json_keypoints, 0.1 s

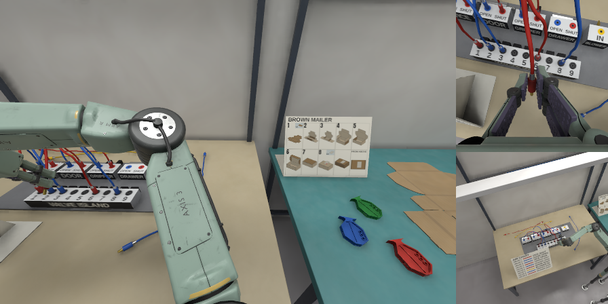R 536 513 214, 51 11 -85, 22 -97 0, 14. Base. Camera 244 3 515, 82 2 -57, 3 -100 0
{"arm": {"points": [475.0, 499.7, 316.9, 532.3, 529.5, 214.4, 539.8, 496.7, 214.5]}, "base": [0.0, 0.0, 0.000]}

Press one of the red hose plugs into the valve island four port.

{"arm": {"points": [475.9, 537.7, 333.8, 560.1, 562.7, 251.5, 563.5, 543.0, 251.4]}, "base": [0.1, 0.2, 0.000]}
